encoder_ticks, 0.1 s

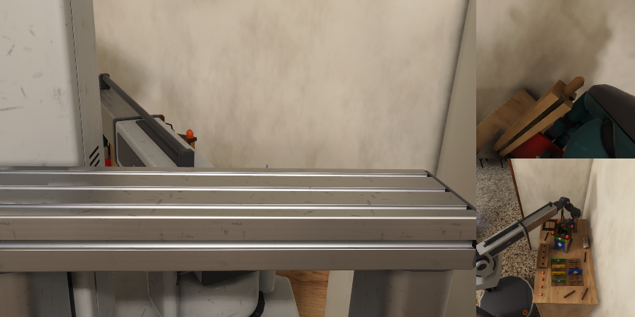R joints -26 95 259 -21 -65 37, 819 331 1058, -1 1 -100, 99 -13 -1, 8, tips 15 34 122, 24 57 122, 7 57 122, -8 29 65, -18 30 56. Torso joints 693. Base. Camera -527 5 1492, 94 -6 -33, -5 -100 3
1749,3131,259,1812,1307,2474,8,15,34,122,24,57,122,7,57,122,-8,29,65,-18,30,56,693,0,0,2048

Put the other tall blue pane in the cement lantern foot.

1748,3131,259,1812,1307,2474,17,15,31,122,23,63,123,7,62,123,-8,31,74,-17,30,64,693,0,0,2048
